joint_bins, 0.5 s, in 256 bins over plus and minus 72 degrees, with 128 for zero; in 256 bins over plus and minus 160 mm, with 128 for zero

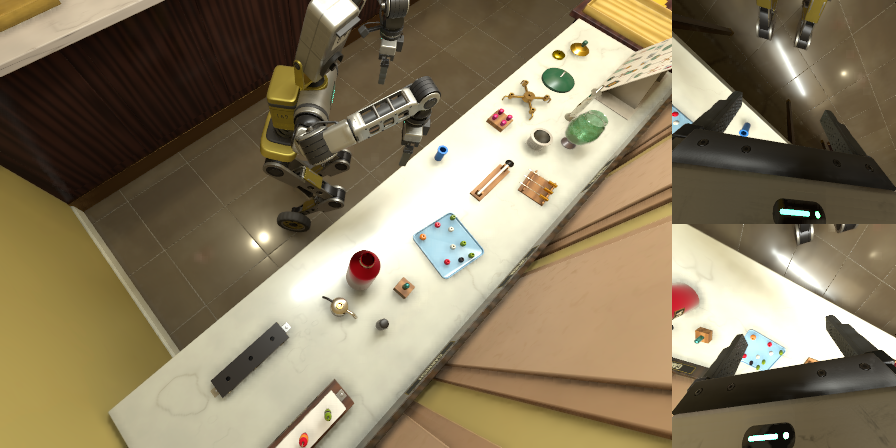R joints -16 141 44 83 -41 109 -151, 370 -281 1121, 0 0 -100, 0 100 0, 110. L joints 154 16 -101 87 -29 102 -109, 277 27 1124, 0 0 -100, 0 100 0, 110. Torso joints 242. Base. Camera 221 -890 1905, -2 38 -92, 99 15 4

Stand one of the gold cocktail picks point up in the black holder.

128 128 128 128 128 128 128 255 128 128 128 128 128 128 128 255 128 238 139 149
